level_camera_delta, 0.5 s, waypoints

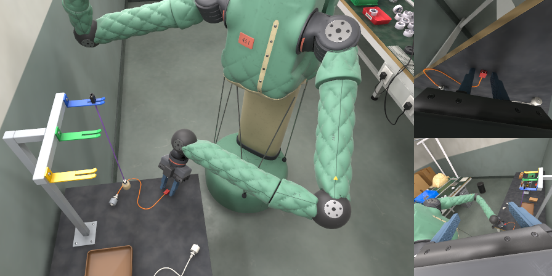R -245 303 840, 62 37 -69, -76 5 -65, 110. L -131 963 543, -31 87 -39, 78 0 -62, 36. Camera 978, 1 77 63, 100 -1 0

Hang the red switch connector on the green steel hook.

R500500500500500500500 L500499500500501500464
